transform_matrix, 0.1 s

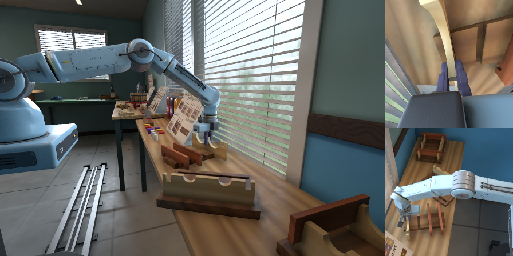R 733 25 783, 0 0 -100, -96 -28 0, 12. Camera 376 -738 1025, 33 92 -21, 94 -34 0
matrix: 0.279 -0.960 -0.003 0.733 -0.960 -0.279 0.000 0.025 -0.001 0.003 -1.000 0.783; gripper: 0.012

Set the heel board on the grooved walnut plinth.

matrix: 0.308 -0.951 0.002 0.730 -0.951 -0.308 -0.002 0.015 0.002 -0.001 -1.000 0.811; gripper: 0.001
